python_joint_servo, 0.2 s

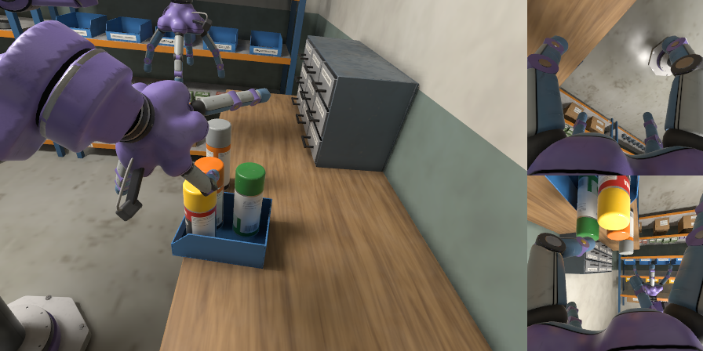R joints 16 65 95 123 -80 -65, 646 -446 1125, 56 56 -61, -21 81 55, 98, tips 0 -60 179, 146 0 157, 0 58 179, -146 0 157. L joints 81 -18 26 48 -137 134, 767 24 1111, 0 0 -100, -42 -91 0, 195, tips 0 110 179, 110 0 179, 0 -110 179, -110 0 179. Camera 518 -881 1387, 44 69 -58, 87 -48 10
right.servo_j([0.281, 1.141, 1.658, 2.151, -1.396, -1.137])
right.gripper.move(0.098)
right.move_thumb(0.000, -0.060, 0.179)
right.move_index(0.146, 0.000, 0.157)
right.move_middle(0.000, 0.058, 0.179)
right.move_ring(-0.146, 0.000, 0.157)
left.servo_j([1.410, -0.320, 0.453, 0.845, -2.386, 2.334])
left.gripper.move(0.195)
left.move_thumb(0.000, 0.110, 0.179)
left.move_index(0.110, 0.000, 0.179)
left.move_middle(0.000, -0.110, 0.179)
left.move_ring(-0.110, 0.000, 0.179)

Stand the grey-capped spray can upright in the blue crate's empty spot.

right.servo_j([0.363, 0.952, 1.678, 1.962, -1.402, -1.157])
right.gripper.move(0.079)
right.move_thumb(0.000, -0.055, 0.177)
right.move_index(0.143, 0.000, 0.160)
right.move_middle(0.000, 0.047, 0.176)
right.move_ring(-0.143, 0.000, 0.160)
left.servo_j([1.410, -0.319, 0.451, 0.845, -2.384, 2.332])
